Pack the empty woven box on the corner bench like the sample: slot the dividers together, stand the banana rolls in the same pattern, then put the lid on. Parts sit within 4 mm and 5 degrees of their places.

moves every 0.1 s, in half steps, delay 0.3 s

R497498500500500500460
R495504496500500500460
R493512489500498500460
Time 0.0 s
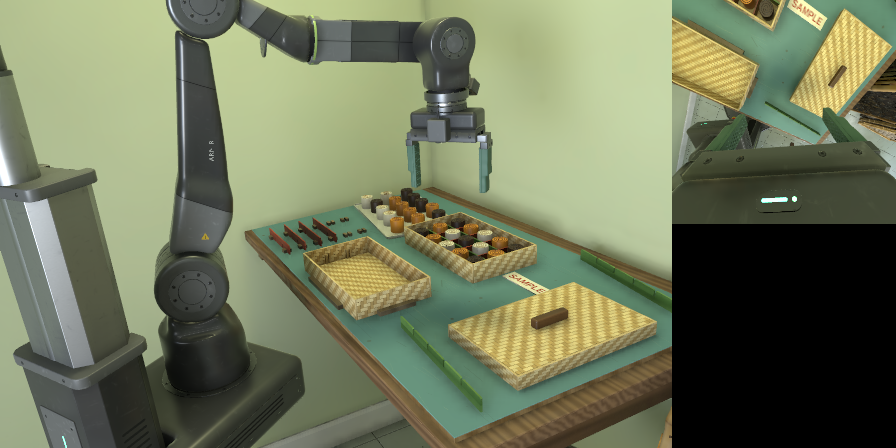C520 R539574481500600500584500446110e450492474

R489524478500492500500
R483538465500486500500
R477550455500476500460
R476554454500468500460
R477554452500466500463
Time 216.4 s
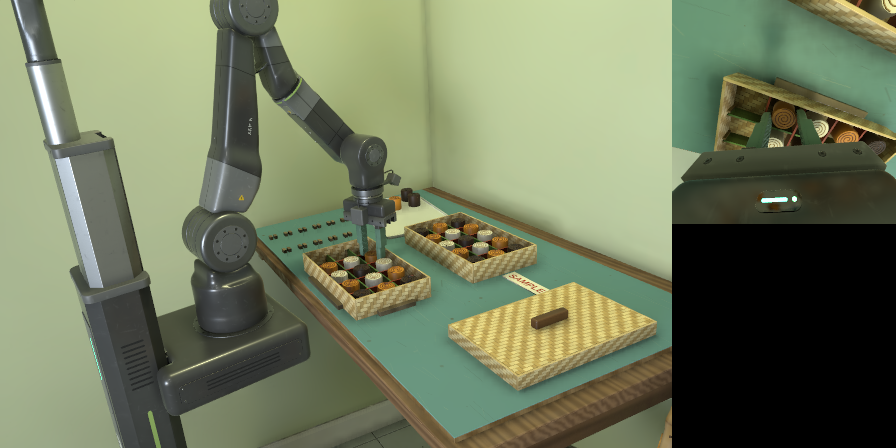C520 R507628545500600500576500435036e455493530

R526448569500498500500
R534464588500496500500
R536478598500494500500
R538490602502494501500
R538496602502496501500
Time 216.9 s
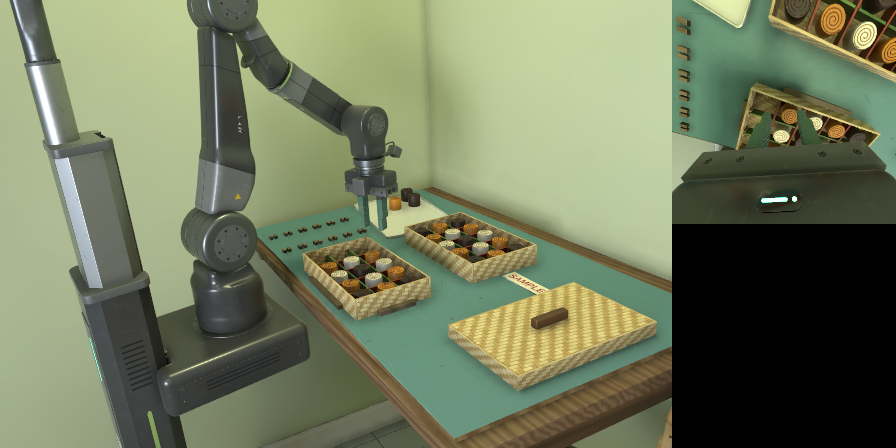C520 R511613556500600500577500436042e450492529

R539498600501496498500
R539500600501496498500
R538500602502494501500
R538500602
R536500600501496498500
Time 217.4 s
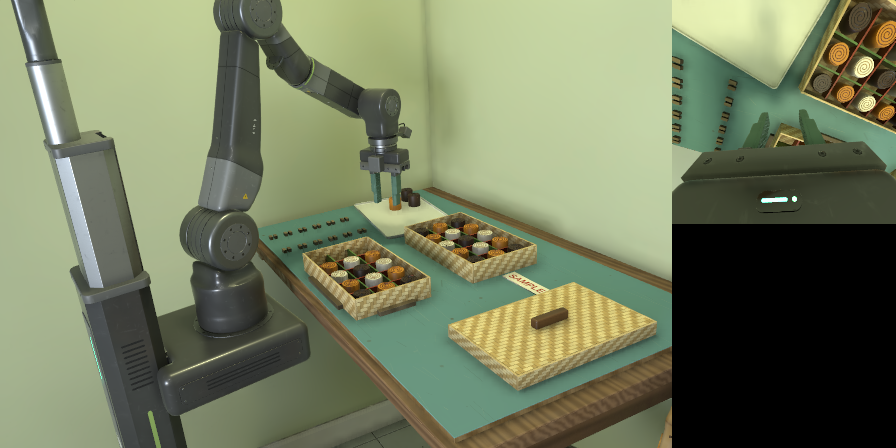C520 R520611582500600499579500439042e458497542

R538498599501494498500
R538500599501494498500
R538506599501496498500
R538514599503496500500
R536524595503496500500
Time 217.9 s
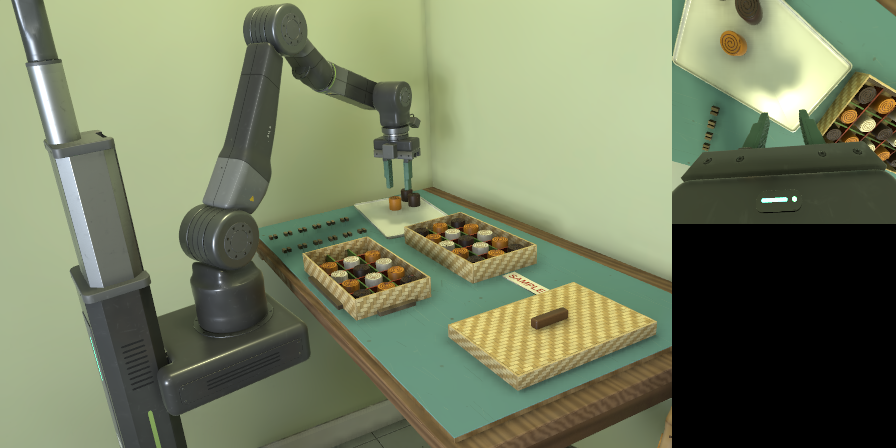C520 R531611614500600499583500444042e470510564

R530538580500496500500
R523548560
R515546536
R506538515
R500522503
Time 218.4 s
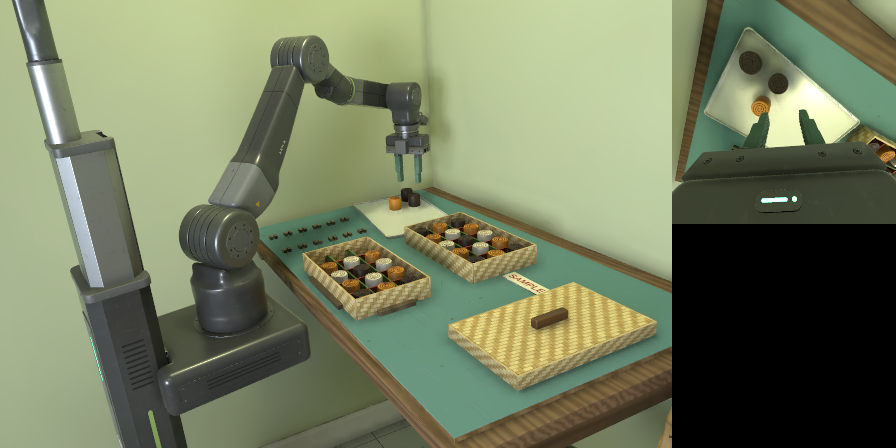C520 R540618640499600499585500447042e479528581

R498510499
R500502497
hold
hold
hold
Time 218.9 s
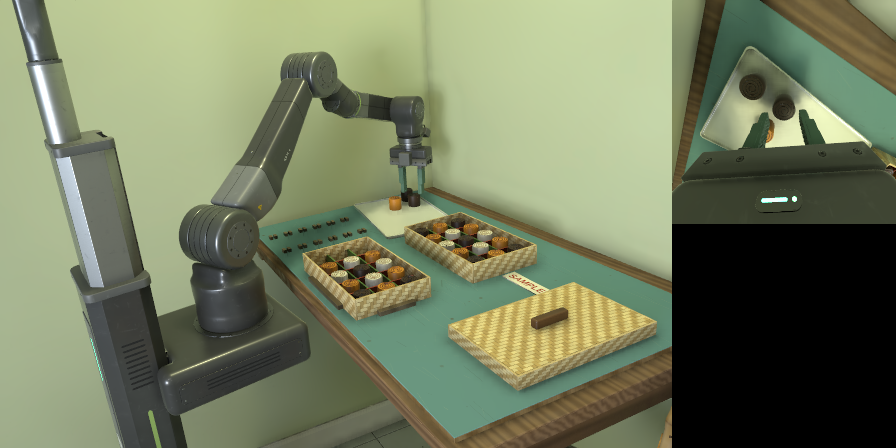C520 R542626644500600500585500447042e480532584

hold
hold
R498496496
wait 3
R500508497
R500516497501498498491
R498516499
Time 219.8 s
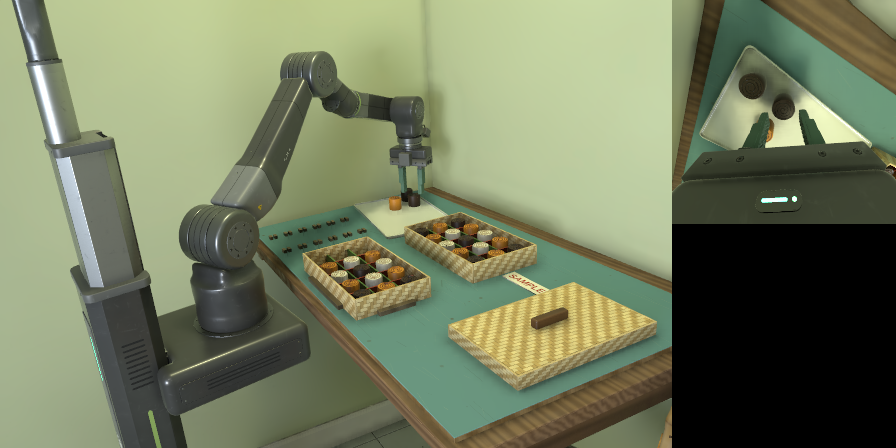C520 R542626643500600500585500447042e480532584

R498508499500500500500
R500504497
R500500497500500500493
hold
hold
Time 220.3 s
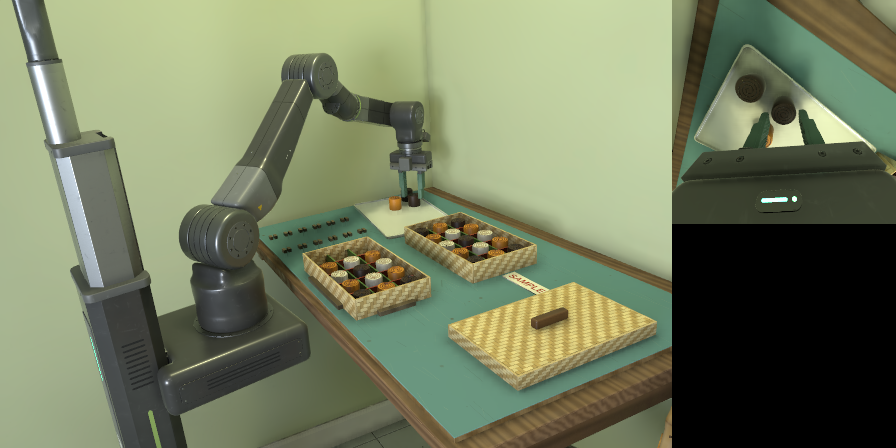C520 R542629643500600500585500447035e481533585

hold
hold
hold
R500488497
R500474497
R498452499
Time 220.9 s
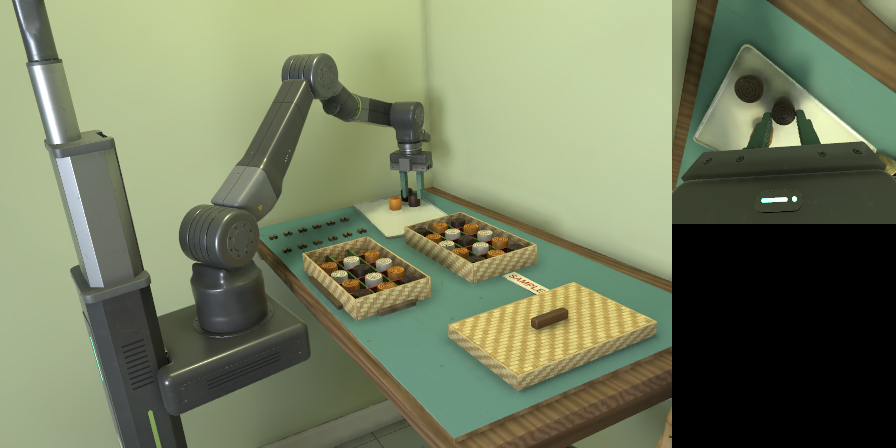C520 R542629643500600500585500447035e481533585

R497434495
R489432478
R482438459
R468452435502496501500
R458466416502494501500
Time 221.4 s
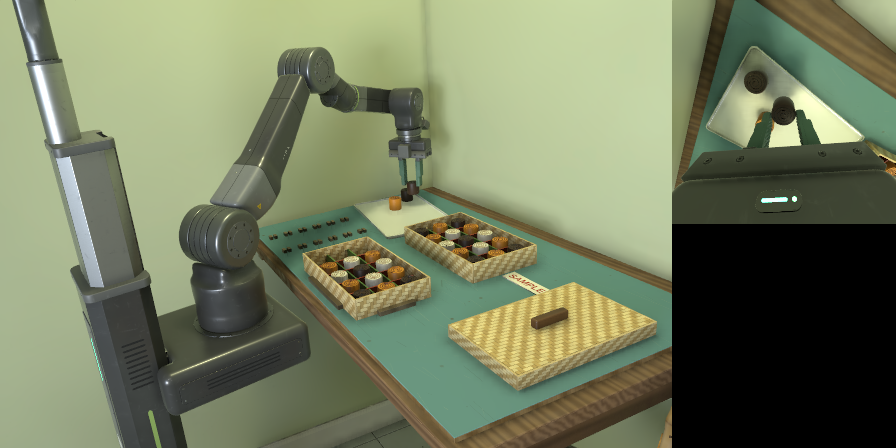C520 R541616641500600500585500447034e478527580

R454478405500494500500
R453488404498494499500
R453494404499494502500
R453496404499494502500
R453498404500494500500
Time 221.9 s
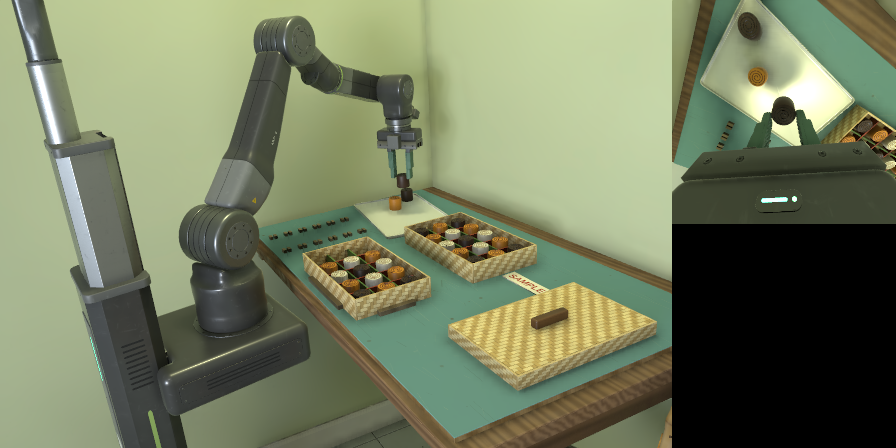C520 R532608622500600501587500451034e470512567

R451498405500492500500
R451498405499492502500
R454498405499494502500
R454500405498494499500
R451502405498494499500
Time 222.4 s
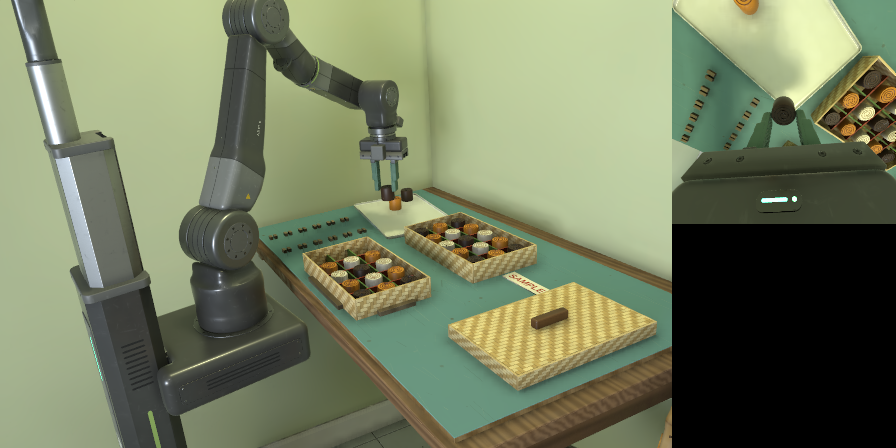C520 R518608592500600501591501457034e457498545

R451506405499494502500
R455512408499494502500
R458522419500496500500
R465530432500498500500
R479532456
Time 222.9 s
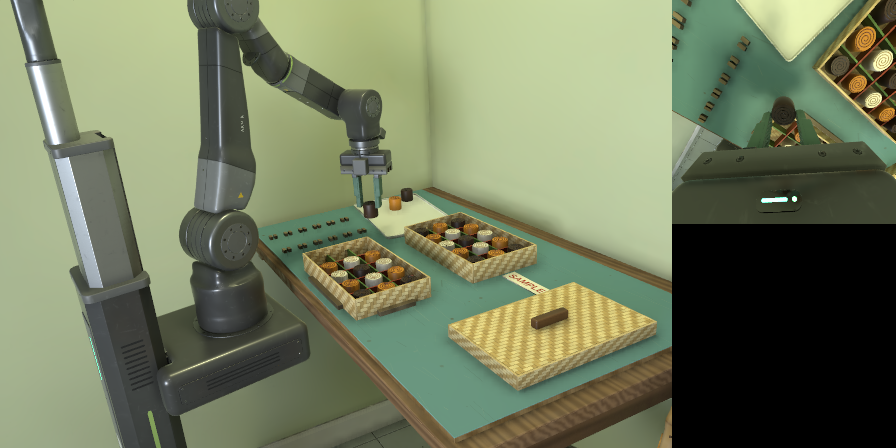C520 R506610566500600500593500463034e446492529

R490530481
R497522495
R500510500
hold
R498500499
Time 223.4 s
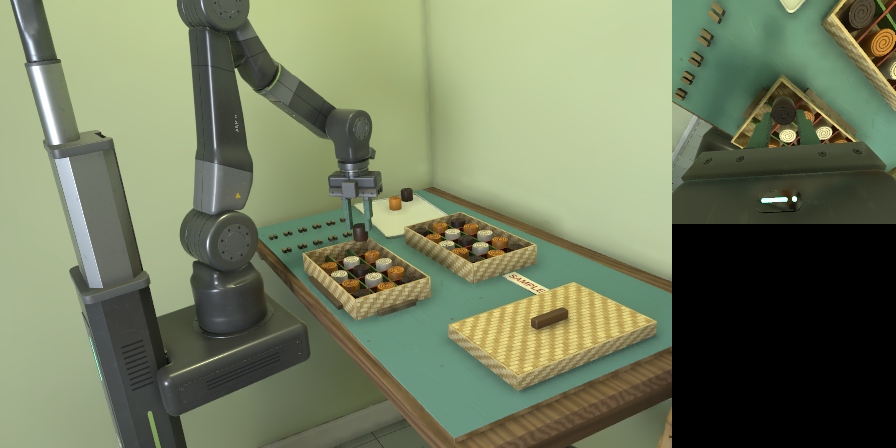C520 R501618555500600500593500464034e445491526

hold
R500500500500498500500
hold
hold
hold
hold
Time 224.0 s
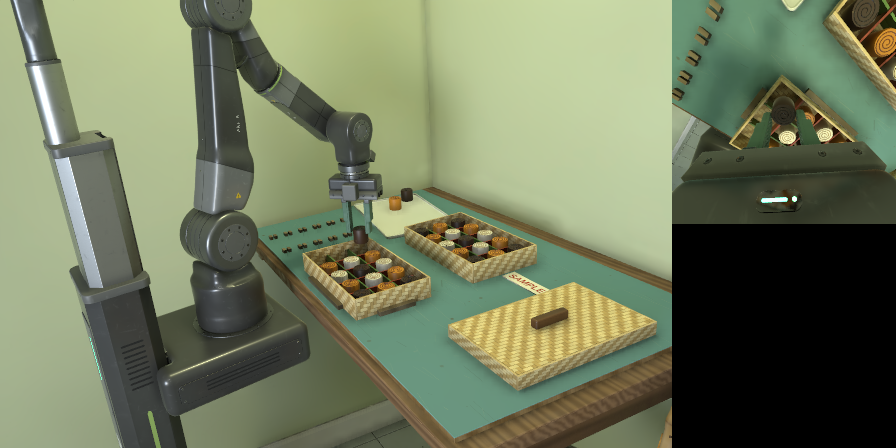C520 R501618555500600500593500464034e445491527

hold
R499500502
hold
R500500500
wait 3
R498508499
R498520499
R500534500
R500542500
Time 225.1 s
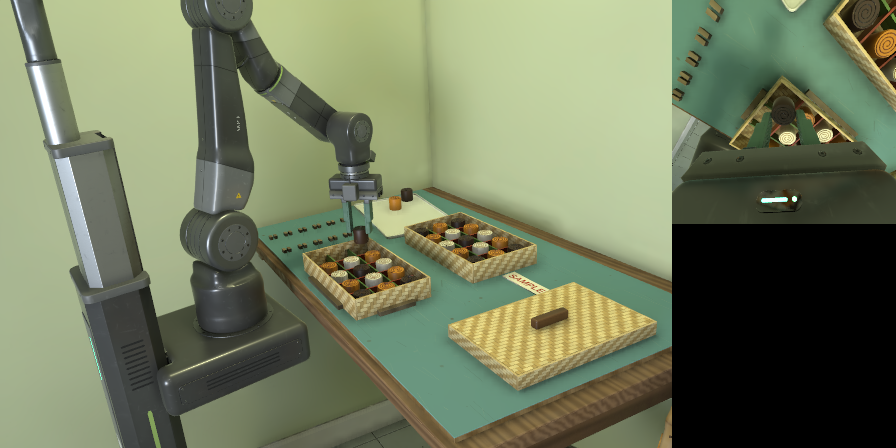C520 R501619556500600500593500464034e446492528

R500536500
R498524499
R498514499
R500506500500500500503
hold
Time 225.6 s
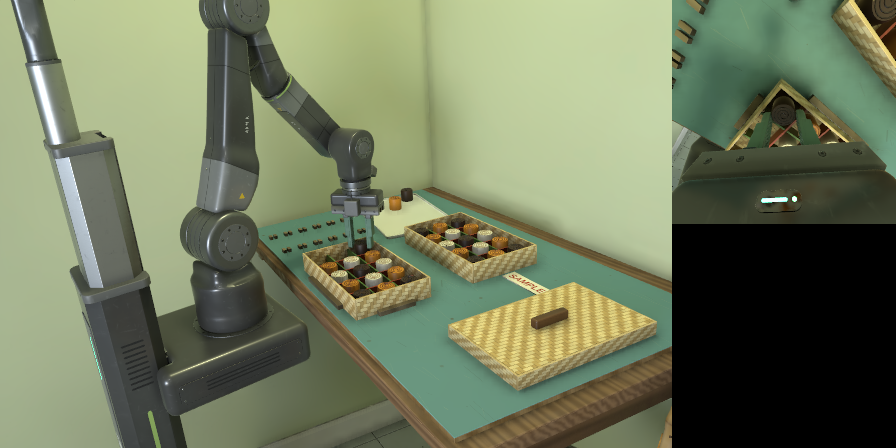C520 R501628556500600500593500464034e452494533

hold
hold
R498500499
hold
hold
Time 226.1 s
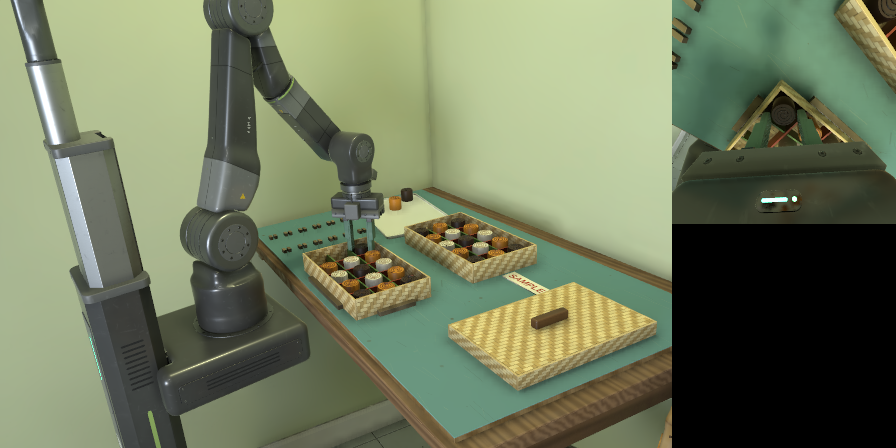C520 R501630556500600500593500464037e454494535

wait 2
R500488500
R499474502
R499454504
R504440511500500500505
R513440537
R523448566500498500500
R531462588500496500500
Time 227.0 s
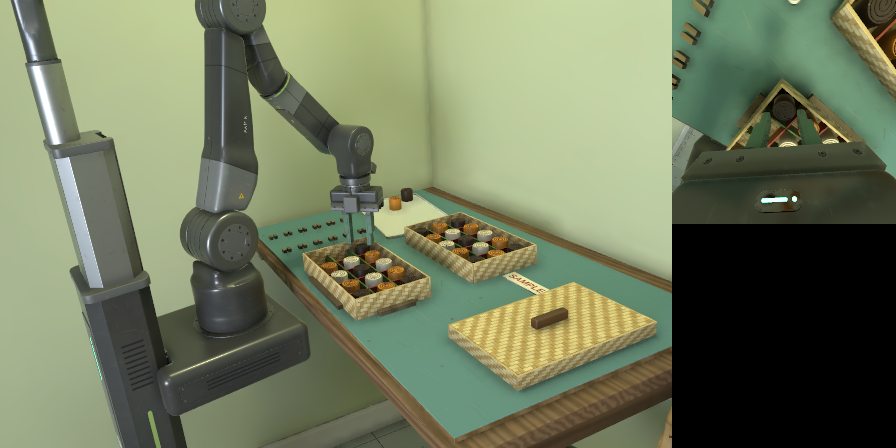C520 R501622557500600500593500464037e447492529

R534478596500494500500
R535490599500494500500
R533494601500494500500
R533498601
R535500599503496500500
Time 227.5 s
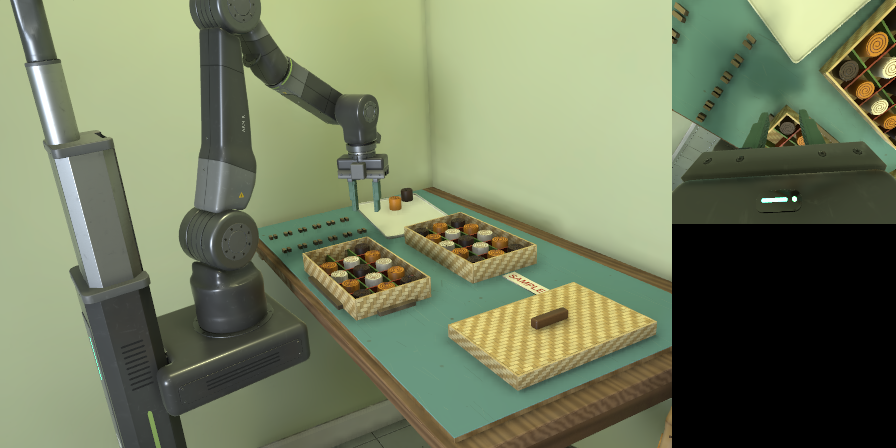C520 R508611578500600500595500468042e451494538

R535500599503494500500
R535500599500494500500
R535502599500494500500
R535506599501494498500
R534514596503494500500
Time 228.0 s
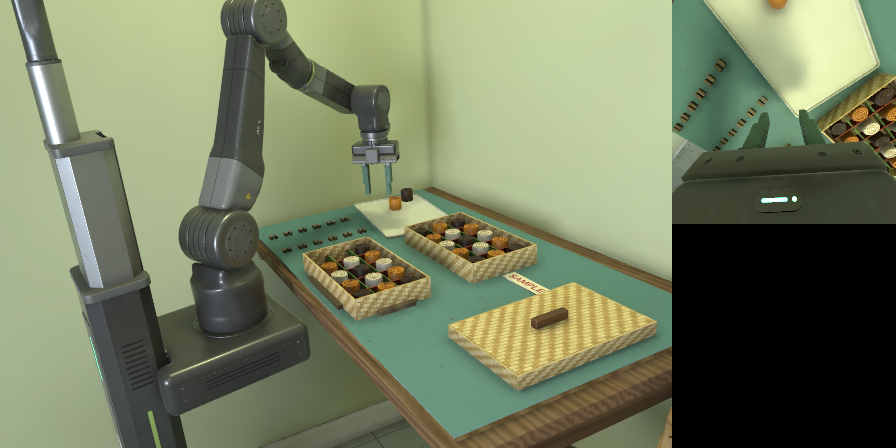C520 R517611607500600500596500472042e461503556

R533524592503496500500
R527538577501496498500
R520548558
R512546533
R504536514
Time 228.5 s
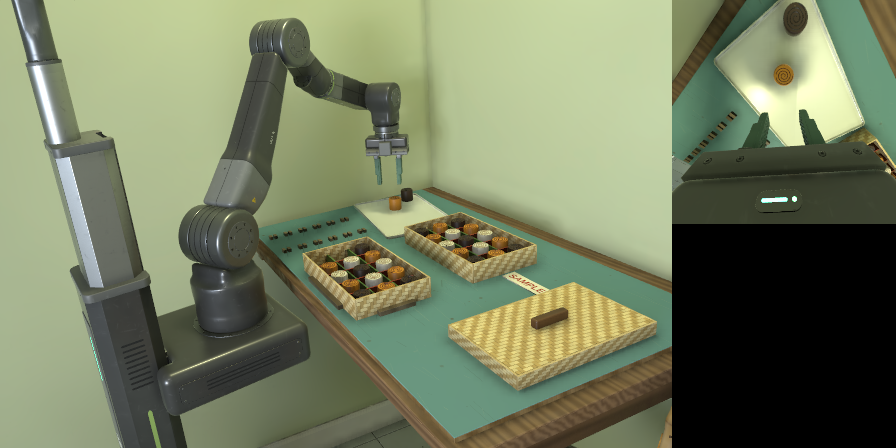C520 R526616634500600500597500477042e470518575

R500520503
R501510498
hold
R500500497
hold
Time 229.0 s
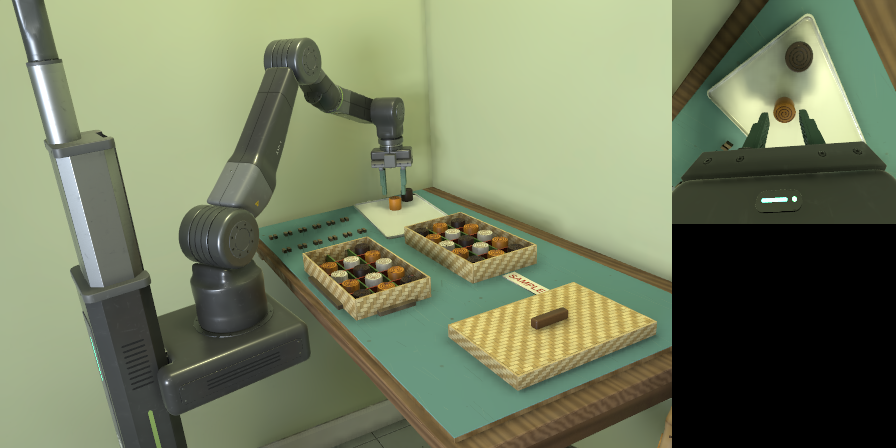C520 R528626641500600500598500478042e472524581

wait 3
R498496496
hold
hold
R500498497
hold
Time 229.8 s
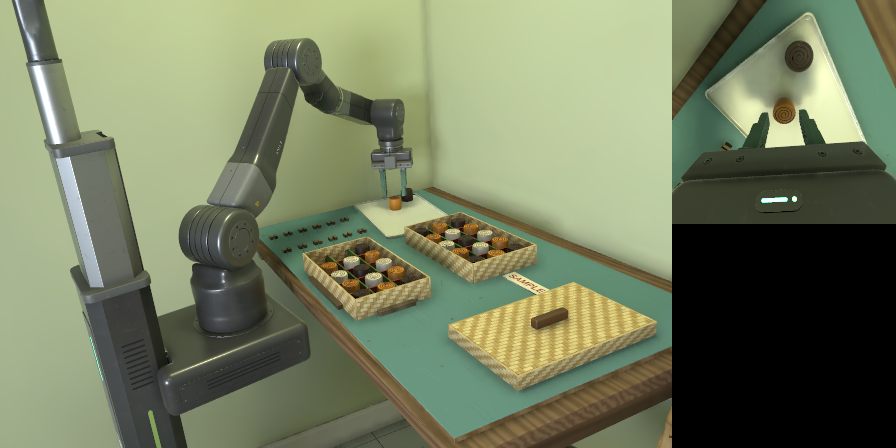C520 R529626641500600500598500478042e472524581

hold
R500508497
R501518498500498500491
R501516498
R500508497
hold
R498500499500500500495
hold
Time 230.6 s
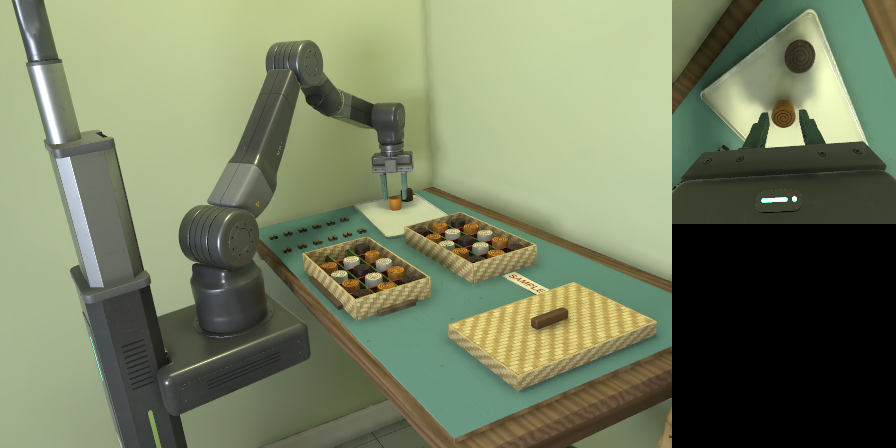C520 R529629641500600500598500479042e473525582

hold
hold
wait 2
R500488497
R500474497
R500452497
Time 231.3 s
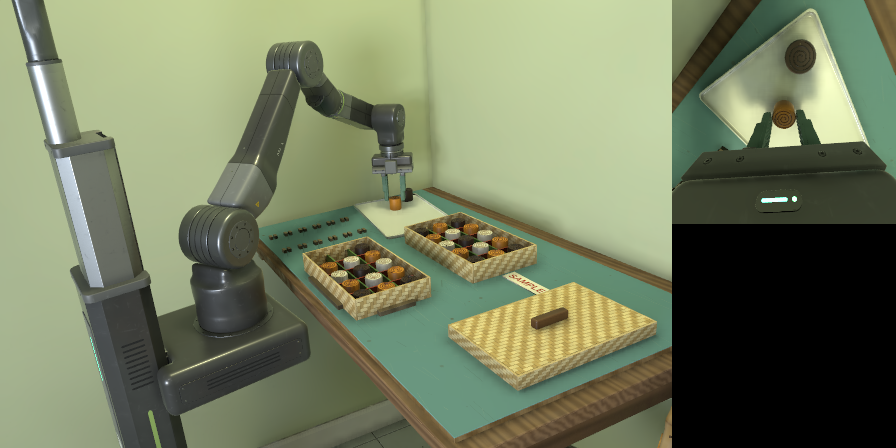C520 R529629641500600500598500479035e473525582

R497434495
R489432478
R480440458
R471452432500496500500
R461466413500494500500
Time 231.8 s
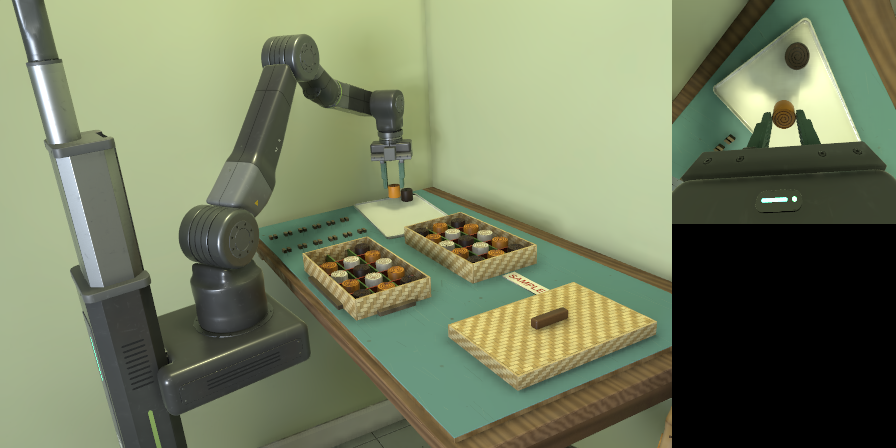C520 R528616639500600500598500479034e470519577

R456480403500494500500
R454488402500494500500
R454494402499494502500
R454496402499492502500
R456498403500492500500
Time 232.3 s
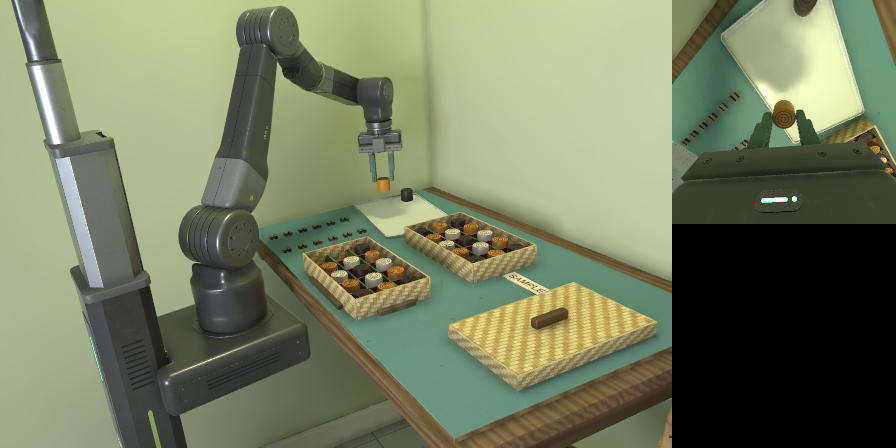C520 R518608616501600500599500484034e461504559

R454498402500494500500
R453498404499494502500
R454498405499494502500
R456500403500492500500
R454502402500492500500
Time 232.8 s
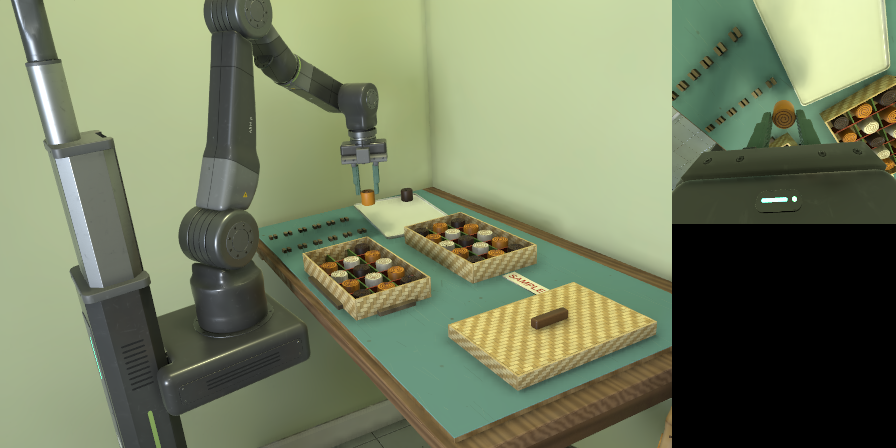C520 R507608592500600501599500490034e452496543

R454506402500494500500
R456512406497494500500
R461522418497496500500
R468530432500496500500
R479532456500498500500
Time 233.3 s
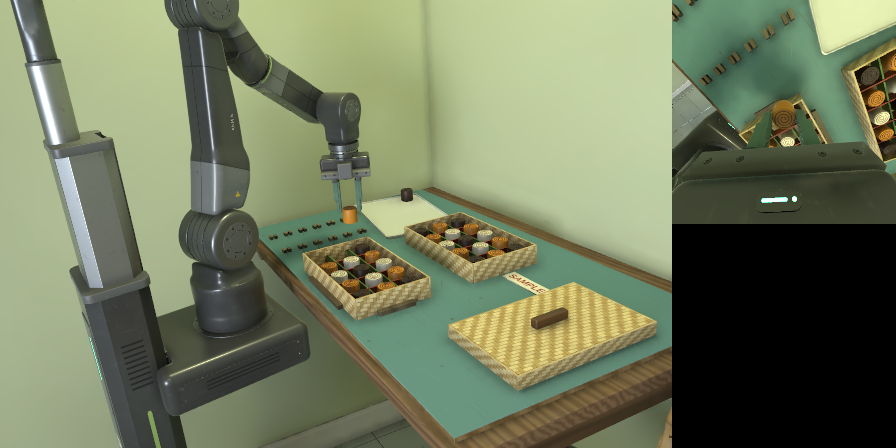C520 R494610562500600500600500497034e438490521

R491530480
R498522493
R500512500
hold
hold
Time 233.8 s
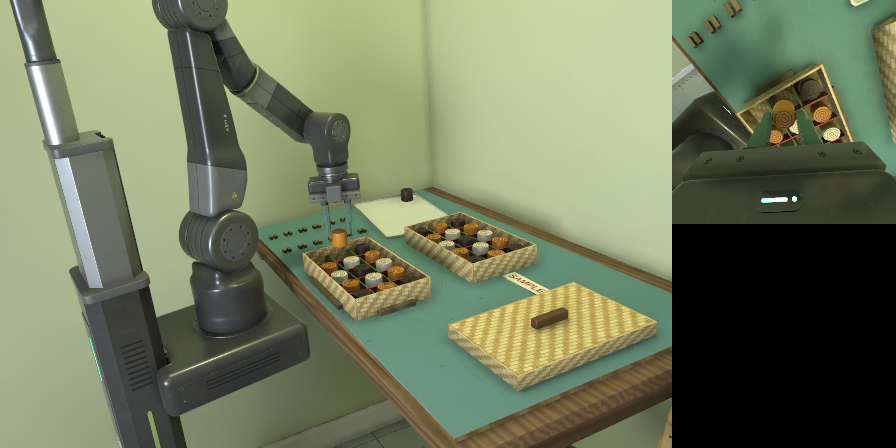C520 R489618551500600500600500498034e437490520

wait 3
R500500500
R500500503
hold
R500500500
hold
R498502499
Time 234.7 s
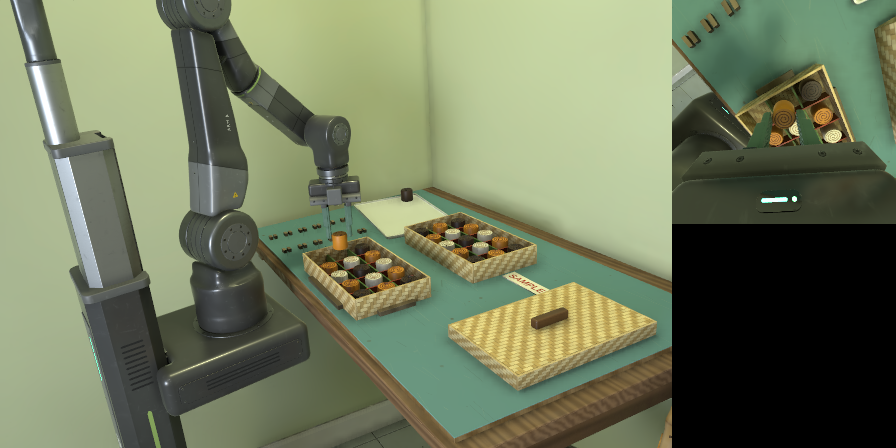C520 R489618552500600500600500498034e437490520

R498510499
R501520498
R501532498
R500540500
R499536502
R500524500
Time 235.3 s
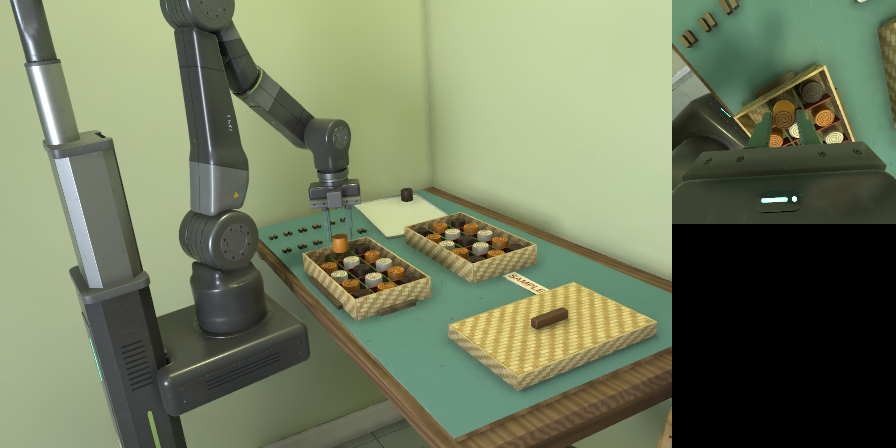C520 R489622551500600500600500498034e441491524

R498512499
R498506499500500500503
R500502500
hold
hold
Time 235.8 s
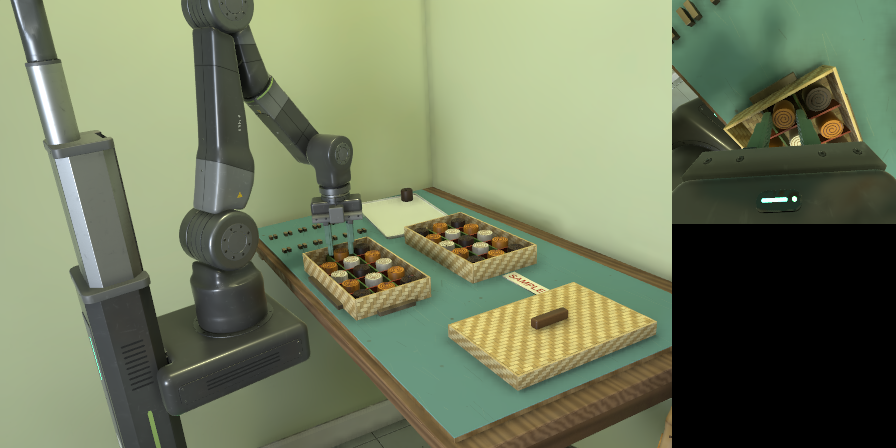C520 R489629551500600500600500498034e446492530

hold
hold
hold
R500490500
R500476500
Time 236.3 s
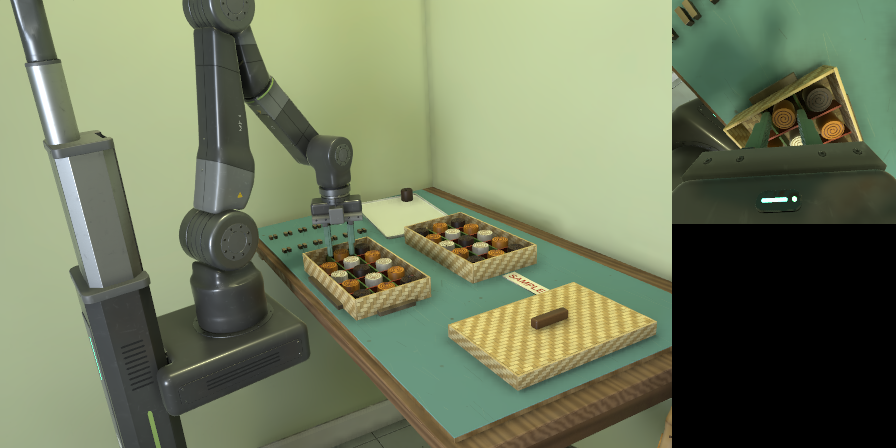C520 R489629552500600500600500498037e446492530

R500458503
R505444509500502500505
R517440533500506500500
R528448557500510500500
R538462576500518500500
R545476587500524500500
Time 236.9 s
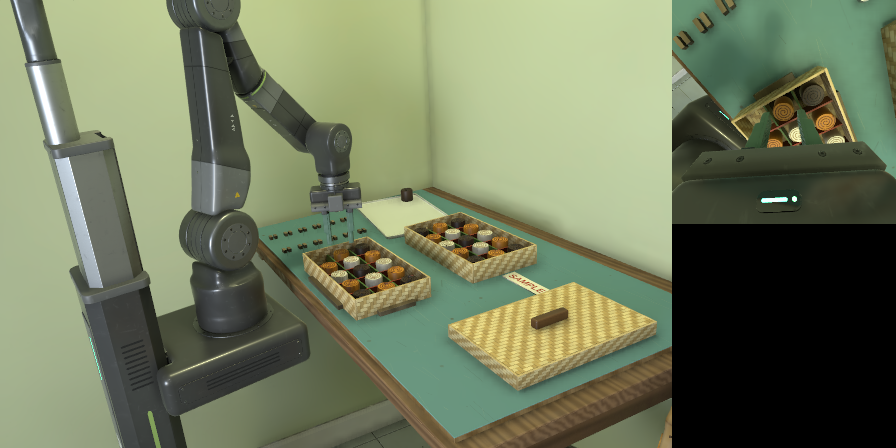C520 R490619553500600500600500497037e438490522

R547488591500526500500
R545494592500526500500
R544498591500526500500
R545500590502526501500
R547500591503526500500
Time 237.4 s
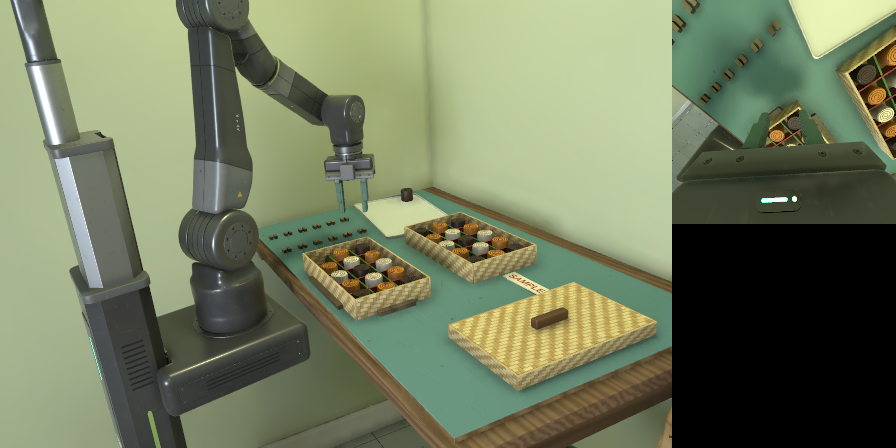C520 R501611576500600500597500477042e447493535

R547500591501526498500
R544498591500526500500
R545498590500526500500
R545500590501526498500
R545500590501528498500
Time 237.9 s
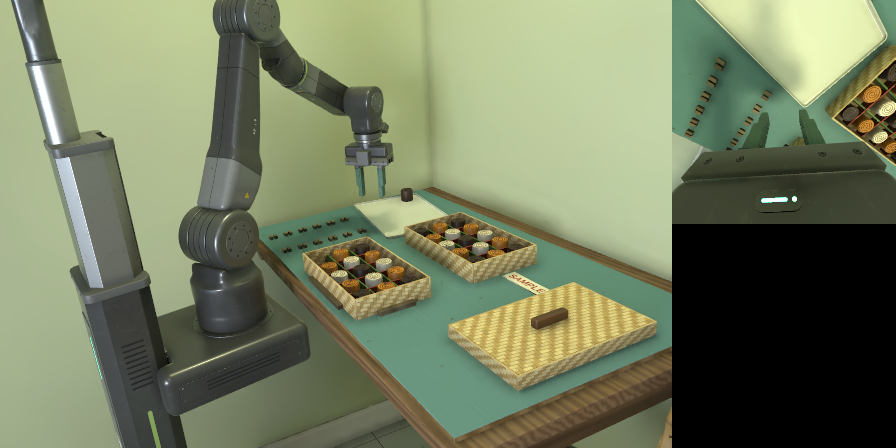C520 R514611603500600500588500453042e459501553

R545498590503528500500
R545500590503526500500
R544502588501526498500
R544508588500526500500
R544518588500524500500
